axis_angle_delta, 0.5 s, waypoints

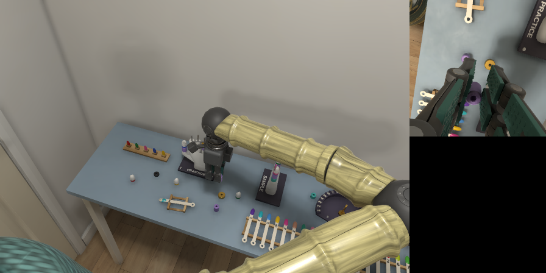R 585 -326 964, 0 0 -100, 96 -26 0, 17. Base. Camera -42 -338 1824, 67 5 -74, 8 -100 0

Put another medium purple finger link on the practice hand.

position: 13.4 5.3 6.4; rotation: 0.07 -1.00 0.01 0.4; gripper: 1.3
base: 0.0 0.0 0.0
